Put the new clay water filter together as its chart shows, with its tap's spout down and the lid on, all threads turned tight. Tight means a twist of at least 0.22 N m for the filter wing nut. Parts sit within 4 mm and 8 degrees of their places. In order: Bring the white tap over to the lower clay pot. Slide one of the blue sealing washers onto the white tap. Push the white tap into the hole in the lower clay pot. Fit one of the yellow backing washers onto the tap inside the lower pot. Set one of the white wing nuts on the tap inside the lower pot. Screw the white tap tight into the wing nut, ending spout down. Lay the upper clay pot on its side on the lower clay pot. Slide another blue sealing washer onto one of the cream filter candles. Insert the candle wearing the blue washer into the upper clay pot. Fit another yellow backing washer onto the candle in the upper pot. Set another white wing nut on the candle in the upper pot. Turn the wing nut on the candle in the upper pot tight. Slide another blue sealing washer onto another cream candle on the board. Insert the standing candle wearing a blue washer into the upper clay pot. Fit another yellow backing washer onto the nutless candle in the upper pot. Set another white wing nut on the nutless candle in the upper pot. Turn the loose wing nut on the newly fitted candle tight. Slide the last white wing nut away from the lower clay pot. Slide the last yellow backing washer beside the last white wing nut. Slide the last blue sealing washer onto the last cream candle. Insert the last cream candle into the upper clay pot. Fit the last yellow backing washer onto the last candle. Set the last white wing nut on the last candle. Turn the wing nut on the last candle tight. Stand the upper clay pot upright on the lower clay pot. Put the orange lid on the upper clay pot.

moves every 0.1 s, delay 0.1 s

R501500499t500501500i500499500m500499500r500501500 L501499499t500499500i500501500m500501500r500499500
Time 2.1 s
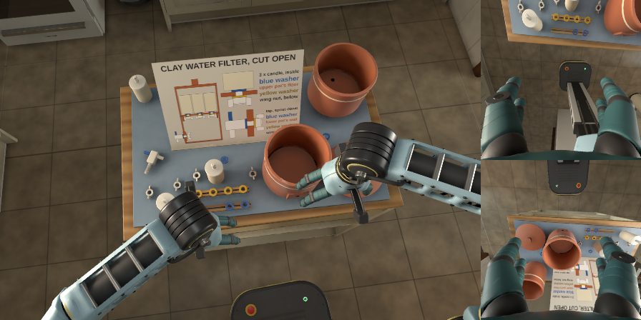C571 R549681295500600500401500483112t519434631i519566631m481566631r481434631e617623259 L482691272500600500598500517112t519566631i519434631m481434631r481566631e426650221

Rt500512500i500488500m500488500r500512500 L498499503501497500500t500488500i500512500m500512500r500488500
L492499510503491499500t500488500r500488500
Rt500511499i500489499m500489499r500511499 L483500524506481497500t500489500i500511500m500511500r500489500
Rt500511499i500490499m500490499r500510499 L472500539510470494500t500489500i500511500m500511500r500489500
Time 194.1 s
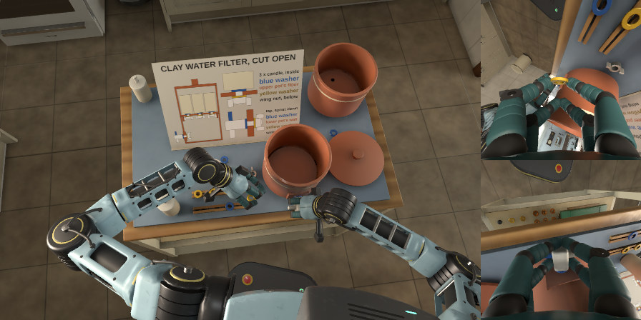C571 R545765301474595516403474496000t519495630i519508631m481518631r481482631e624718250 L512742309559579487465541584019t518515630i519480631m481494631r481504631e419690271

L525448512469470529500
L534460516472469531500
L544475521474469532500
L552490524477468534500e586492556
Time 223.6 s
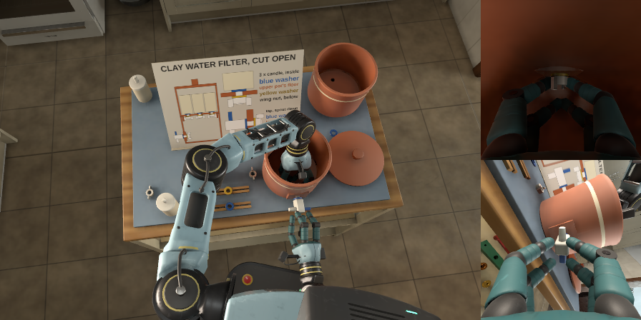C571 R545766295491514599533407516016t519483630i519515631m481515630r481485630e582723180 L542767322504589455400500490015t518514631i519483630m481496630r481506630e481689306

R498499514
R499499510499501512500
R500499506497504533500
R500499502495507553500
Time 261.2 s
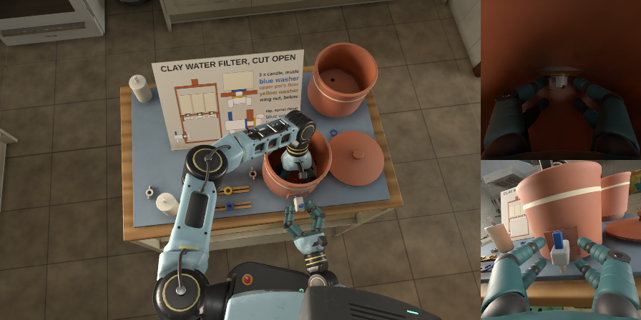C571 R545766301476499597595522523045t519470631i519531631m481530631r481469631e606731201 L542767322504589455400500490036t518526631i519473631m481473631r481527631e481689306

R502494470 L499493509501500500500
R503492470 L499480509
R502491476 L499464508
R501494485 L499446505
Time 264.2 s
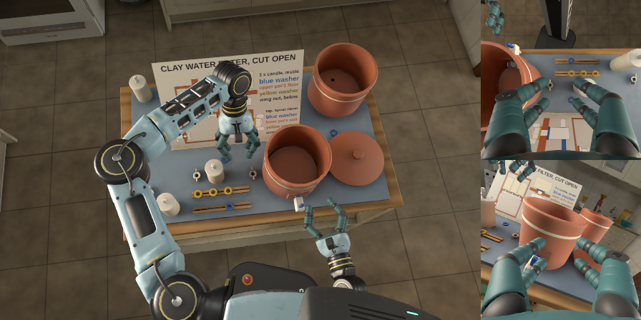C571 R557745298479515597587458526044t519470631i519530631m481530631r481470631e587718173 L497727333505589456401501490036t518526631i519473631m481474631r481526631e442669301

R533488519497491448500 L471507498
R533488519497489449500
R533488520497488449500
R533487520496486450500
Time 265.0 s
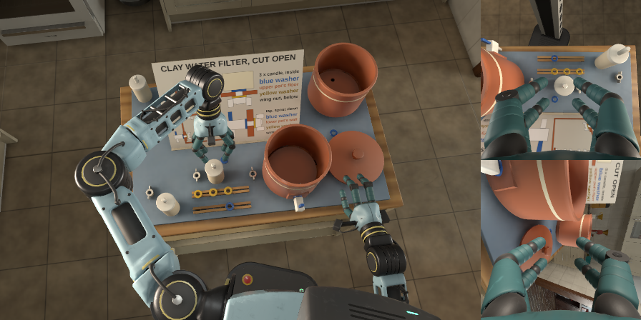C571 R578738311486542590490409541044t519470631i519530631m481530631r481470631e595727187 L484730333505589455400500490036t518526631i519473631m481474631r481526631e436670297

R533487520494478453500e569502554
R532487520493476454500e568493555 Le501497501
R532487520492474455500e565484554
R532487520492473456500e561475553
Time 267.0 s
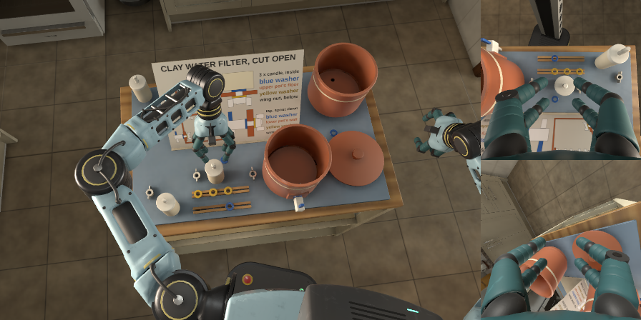C571 R627720343508589545474545415044t519470631i519530631m481530631r481470631e647692249 L484730333504589455400500490036t518526631i519473631m481474631r481526631e435669297

R502498500
hold
hold
hold
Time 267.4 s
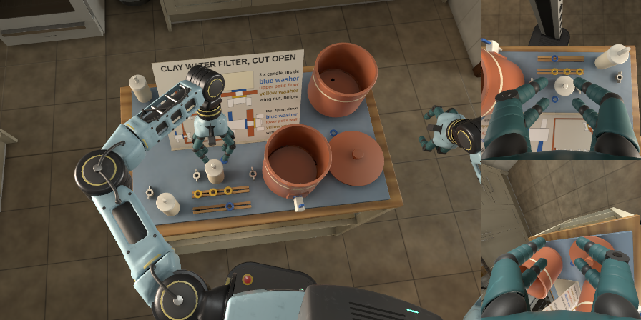C571 R628720344508590544482544412044t519470631i519530631m481530631r481470631e647691250 L484730333504589455400500490036t518526631i519473631m481474631r481526631e435669297

R500500499 B502500506
B505500521
B510500539
B514501554
B517502563
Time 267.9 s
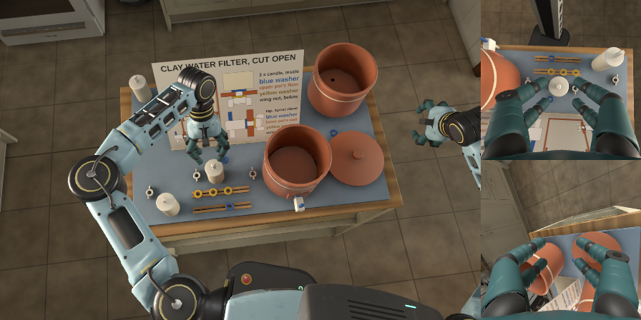C571 R621720351506589544487545411044t519470631i519530631m481530631r481470631e645691258 L478730331507589456401500485036t518526631i519473631m481474631r481526631e431669294

B517502566
B516501562
B514500553
B510500538
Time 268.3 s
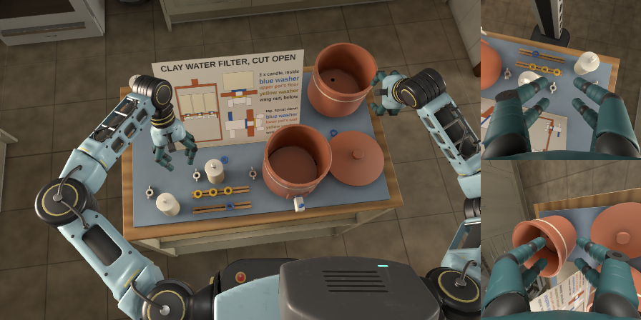C571 R594720373498590544503544410044t519470631i519530631m481530631r481470631e635691285 L457730328515589457406500467036t518526631i519473631m481474631r481526631e419669281

B505500519
hold
hold
hold
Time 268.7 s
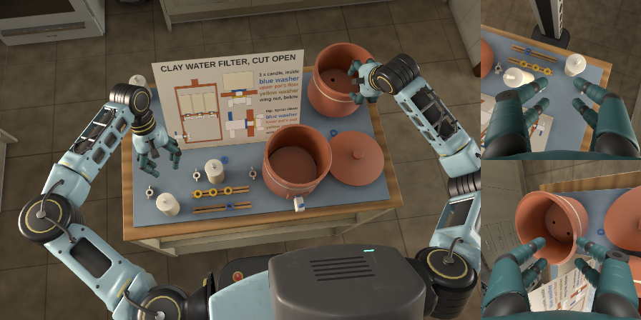C571 R584720379495590544510544411044t519470631i519530631m481530631r481470631e631691295 L450730325518589459408500460036t518526631i519473631m481474631r481526631e415669275

hold
hold
R500507500t500505500i500495500m500496500r500505500
R500513500
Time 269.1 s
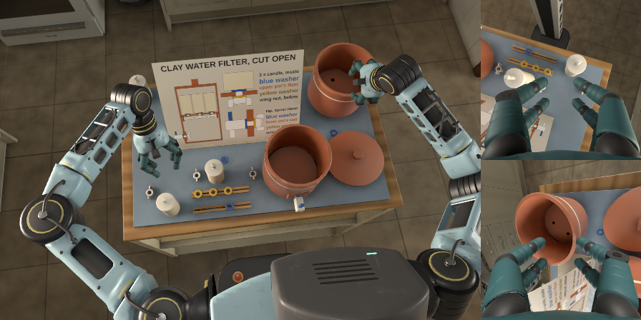C571 R584720379495590544510544411044t519470631i519530631m481530631r481470631e631691295 L450730325518589459408500461036t518526631i519473631m481474631r481526631e415669276

R500519500t500501500i500499500m500499500r500501500
R500520500t500506499i500490498m500490498r500510498
R500515500500500499500t500501500i500499500m500498500r500502500
R500508499t500505499i500493499m500493499r500508499
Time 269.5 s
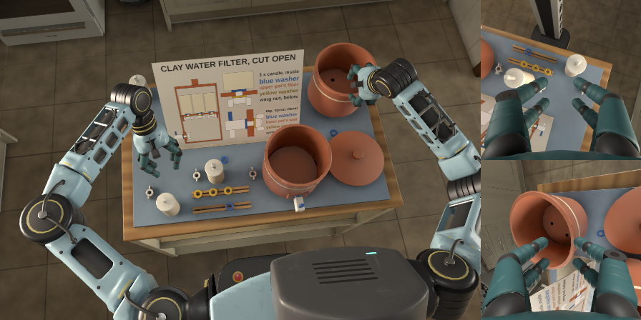C571 R584725380495590544509544411034t519475631i519525631m481526630r481475631e630693294 L450730324518589459408500461036t518526631i519473631m481474631r481526631e415669276

Rt500498501i500503501m500502501r500497501
hold
hold
R498504498501503501500
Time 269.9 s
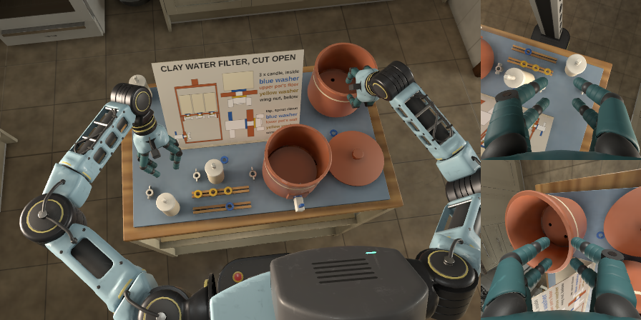C571 R584727380495590544510544411031t519476631i519523631m481523631r481477631e630693294 L450730325518589459408500461036t518526631i519473631m481474631r481526631e415669276

R496509498501505501500
R495518497501506501500m500501500
R496526498
R498531498500503500500
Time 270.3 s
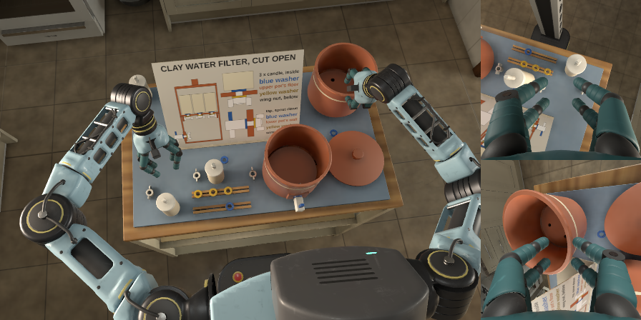C571 R583729380497589545506545411034t519475631i519525631m481524631r481475631e630695294 L450730325518589459408500461036t518526631i519473631m481474631r481526631e415669276

R499533499
R500534498
R500533499
R500527498
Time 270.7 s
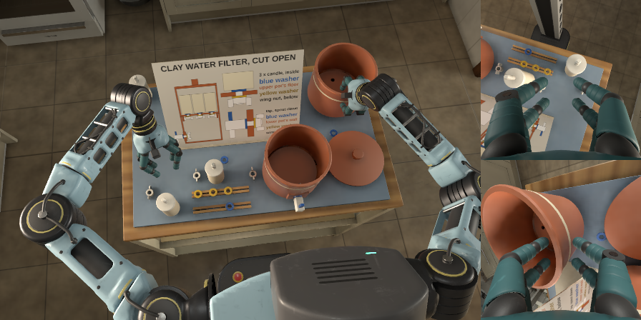C571 R582740379498589545504545411034t519475631i519525631m481525631r481475631e629698293 L450730325518589459408500461036t518526631i519473631m481474631r481526631e415669276

R500520499
R500511498
hold
hold
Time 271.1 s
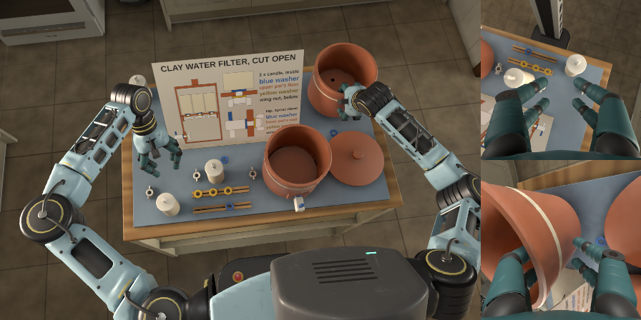C571 R582748379498589545504545411034t519475631i519525631m481525631r481475631e628700292 L450730325518589459408500461036t518526631i519473631m481474631r481526631e415669276

R501500499
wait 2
Rt500506500i500495500m500496500r500505500
hold
R500499499t500506500i500495500m500496500r500505500
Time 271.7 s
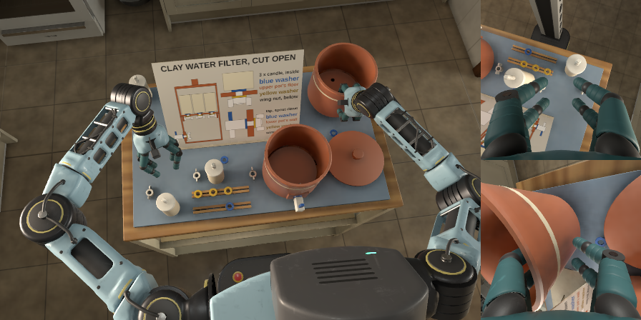C571 R582748379498589545504545411032t519476631i519524631m481524631r481476631e628700292 L450730325518589459408500461036t518526631i519473631m481474631r481526631e415669276

Rt500506500i500495500m500496500r500505500
Rt500506500i500495500m500496500r500505500
Rt500506500i500495500m500496500r500505500
Rt500506500i500495500m500496500r500505500
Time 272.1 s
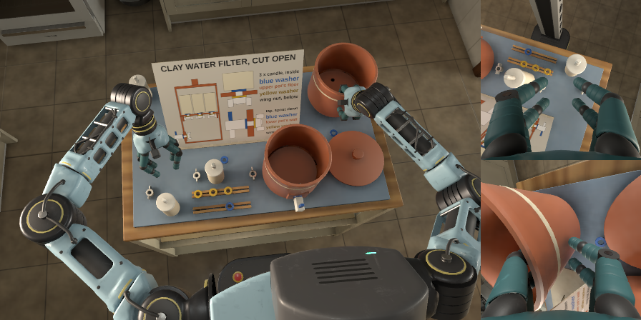C571 R582748379498589545504545411017t519485631i519518631m481519631r481482631e628700292 L450730325518589459408500461036t518526631i519473631m481474631r481526631e415669276

Rt500506500i500495500m500496500r500505500
Rt500500499i500498500m500496500r500505500
Ri500500499m500496501r500505500
Rm500501500r500505500
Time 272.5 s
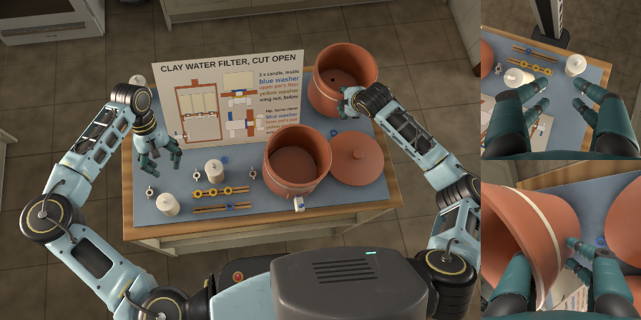C571 R582748379498589545504545411009t519490631i519515632m481515631r481488631e628700292 L450730325518589459408500461036t518526631i519473631m481474631r481526631e415669276

Rt500501500i500498499m500499499r500501499
Rt500509497i500485495m500486494r500513494
Rt500517491i500473486m500473486r500525485
Rt500521488i500466479m500466479r500531479
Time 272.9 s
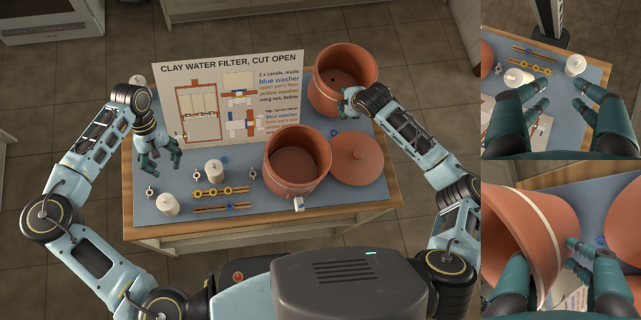C571 R582748379498589545504545411007t519491630i519513630m481514631r481492630e628700292 L450730325518589459408500461036t518526631i519473631m481474631r481526631e415669276

hold
R500497499
R500494499m500469480
R500488499
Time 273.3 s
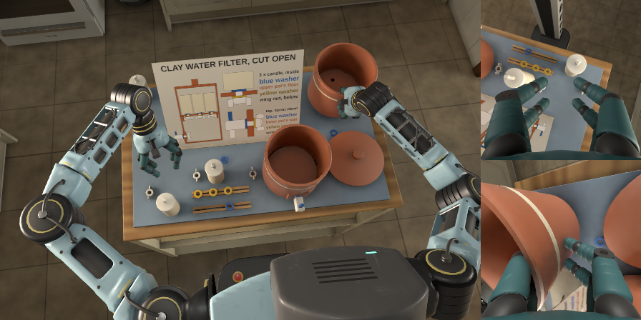C571 R582748379498590544504544410002t519493629i519511630m481511630r481494630e628700292 L450730325518589459408500461036t518526631i519473631m481474631r481526631e415669276

R500480499
R500475498
R500475497
R499479497
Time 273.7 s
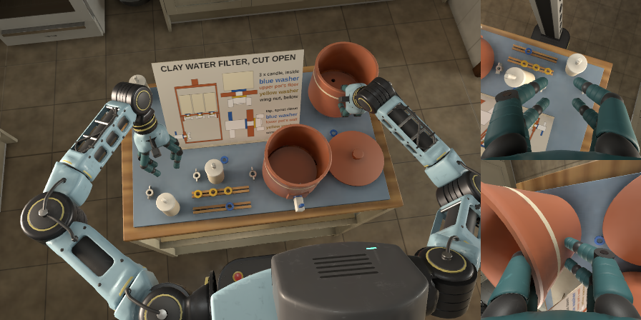C571 R583745379498591542504542409003t519493629i519512630m481512630r481494630e628699293 L451730325518589458408500461036t518526631i519473631m481474631r481526631e415669275

R499481497
hold
hold
hold
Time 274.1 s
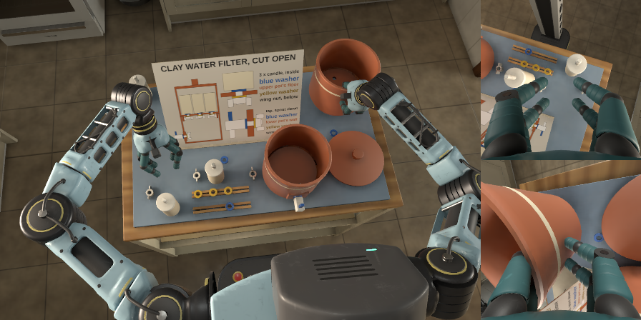C571 R583741379498591541504541409003t519493629i519512630m481512630r481494630e628698293 L451730325518589459408500461036t518526631i519473631m481474631r481526631e415669275

hold
R499493497506500500500
R499493497507500500500t500518490
R500494497508500500500 B500496500
B500485500
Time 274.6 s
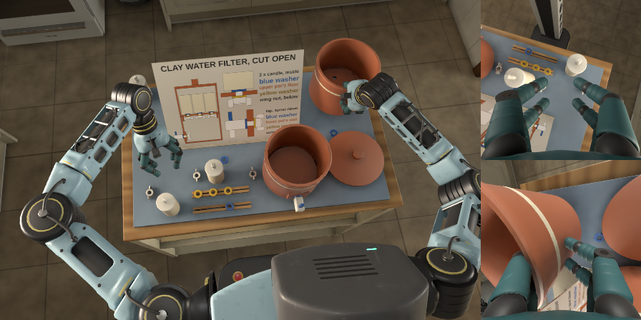C571 R582741379498591542504542409003t519493629i519512630m481512630r481494630e628698293 L451730325518589459408500461036t518526631i519473631m481474631r481526631e415669275

R502495498507500501500 B499474501
R505495498506500501500 B499470501
B499478500
hold
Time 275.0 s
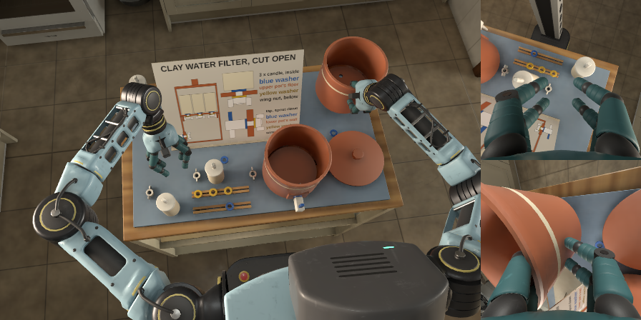C571 R590741380497590544504544410003t518493629i519512630m481513630r481494630e638698293 L459730325518589459408500460036t518526631i519473631m481474631r481526631e423669276

hold
hold
Rt500517490i500466478m500467479r500528480
hold
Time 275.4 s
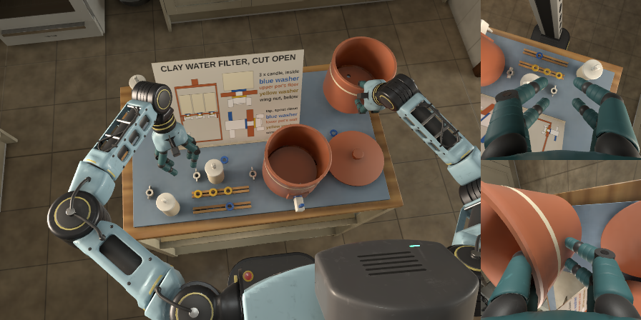C571 R593741380498590544504544410003t518493629i519512630m481513630r481494629e640698294 L461730325518589459408500461036t518526631i519473631m481474631r481526631e425669276

R507496498
hold
hold
hold
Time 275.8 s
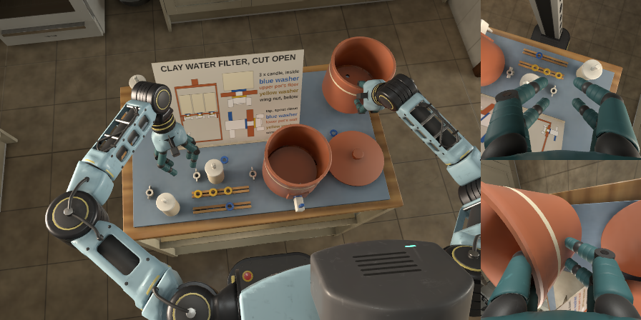C571 R594741380497590544504544410003t518493629i519512630m481513630r481494629e640698293 L462730326518589459408500461036t518526631i519473631m481474631r481526631e425669276

hold
R499494497506500500500
R500494497
hold
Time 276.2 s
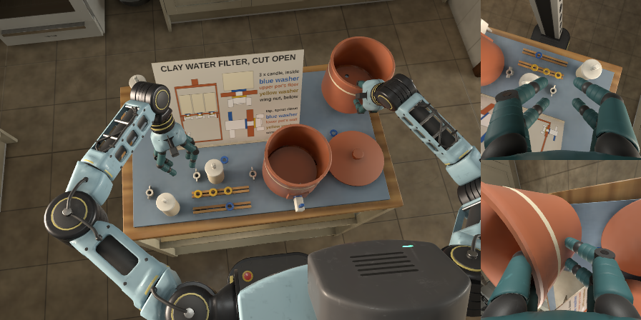C571 R593741380498590544504544410003t518493629i519512630m481513630r481494629e640698293 L461730326518589459408500460036t518526631i519473631m481474631r481526631e425669276

R500493496
R499488497
R498481497504501500500
R496470497501504500500
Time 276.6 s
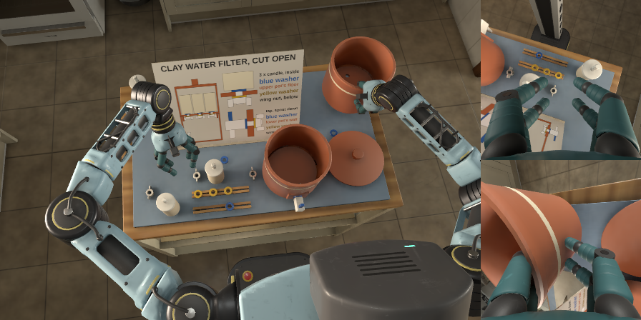C571 R593741380498589545504545411003t518493629i519512630m481513630r481494629e640698293 L461730326518589459408500461036t518526631i519473631m481474631r481526631e425669276

R493461495497509501500
R489457495491515502500
R485457494487521503500
R481458493483525504500
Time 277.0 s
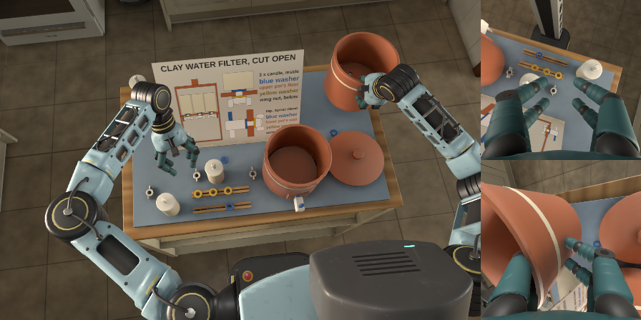C571 R592732379500592539497539408003t518493629i519512630m481513630r481494630e637695297 L461730325518589459408500461036t518526631i519473631m481474631r481526631e425669276

R480459493482526505500
R480460492481527506500
R480461491481526508500t501516491i499466478m499467479r499528481e462469528
R481461490482526509500e469464524
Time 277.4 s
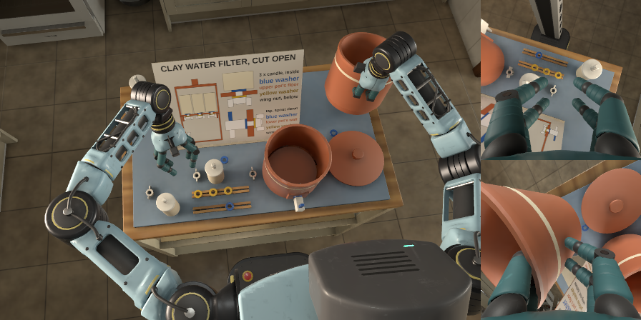C571 R586721378502599515469515406003t518493629i519512630m481512630r481494630e625690307 L461730326518589459408500461036t518526631i519473631m481474631r481526631e425669276

R482461490482526511500e475461520
R483461490484527512500e481462516 Le501503504
R484461490484527514500e486465513
R485462490485527515500e492470509
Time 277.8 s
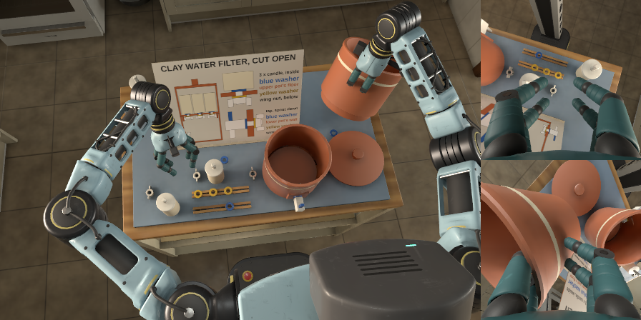C571 R580711375491599492443488419003t519493629i519511630m481512630r481494630e617679313 L461730326518589459408500461036t518526631i519473631m481474631r481526631e425668276

R485462489486526517500e498475507 Le501503504
R485463489487526518500e504484504
R485463488488526520500t500518490m499470481e509494501
R485463488490527521500e514503499
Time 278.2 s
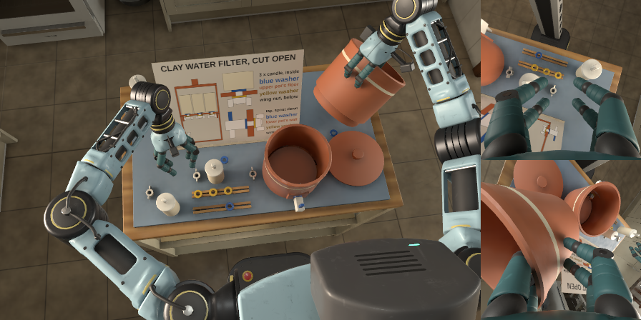C571 R574700372469593480427463443002t519492630i519510630m481510630r481493631e617673314 L461730325518589459408500461036t518526631i519473631m481474631r481526631e426669276

R485464487491527522500t500519489i499470480m499472482r499531479e519510496
R486464486492526523500e523516493
R485463485493526524500 Le502499504
R485463485495525525500t500520489m499474484r499532477
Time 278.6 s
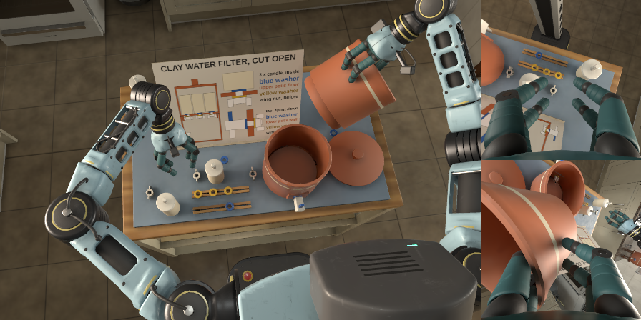C571 R569690370443580484425441470001t519491630i519508629m481508629r481491631e623676311 L461730325518589459408500461036t518526631i519473631m481474631r481526631e425670276

R483462485496524526500i499472481m499475484r499533476
R481460484497520529500e521524483
R479458482498516531500i499473481m499476484r499534475e517525483
R478462478499510534500e512530482
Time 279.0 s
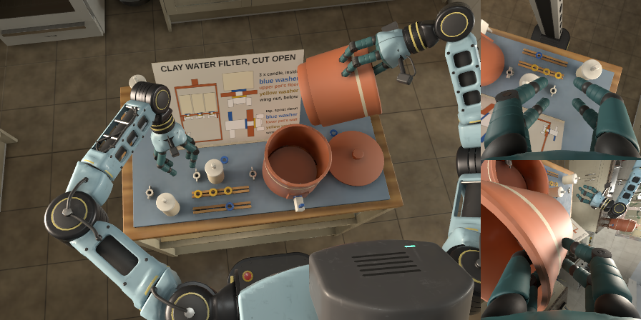C571 R562679366421561499439421493000t519491630i519508629m481507629r481491631e632684305 L461730325518589459408500460036t518526631i519473631m481474631r481526631e425669276

R478470473500504536500i499473481m499476484r499533476e508537478
R480487464501500537500i499473481m499475484r499532477e506549468
R482502456501499538500e504558457
R484515450501498538500
